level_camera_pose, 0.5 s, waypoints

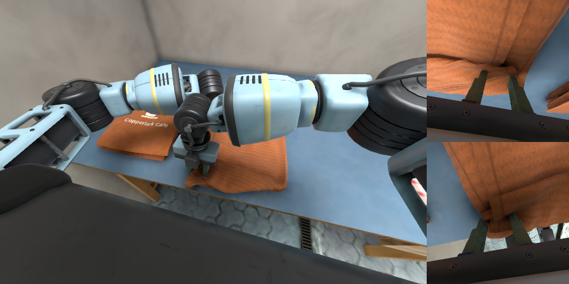R -48 414 187, -5 99 -14, 97 1 -26, 39. L 15 416 433, 11 90 43, -97 0 25, 38. Base. Head 14 54. Camera 1250, 0 81 58, 100 0 0
R488603297495599486597501474039 L504604358511590543403500525038 B500500500 E500500

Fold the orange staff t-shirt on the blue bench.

R488604296 L504605359 E500499
